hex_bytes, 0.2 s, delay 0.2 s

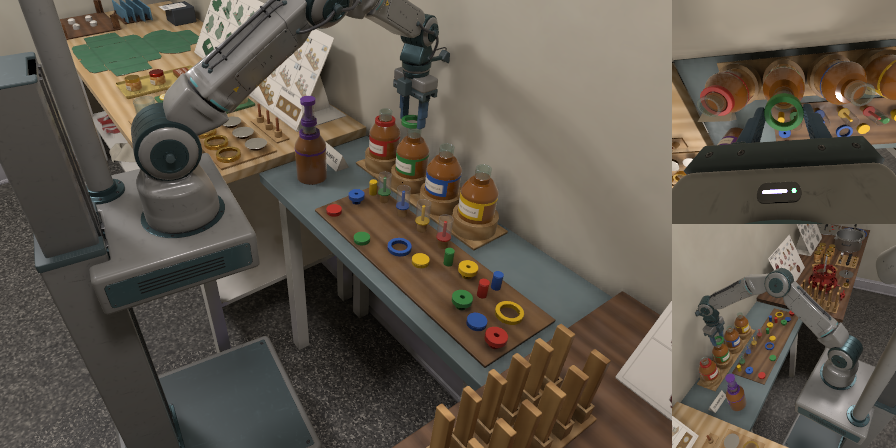R 183 610 1215, 1 100 1, 56 0 -83, 54. Base. Camera 816, -1 61 79, 100 2 0

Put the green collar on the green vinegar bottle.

84A802848800800800989800800800
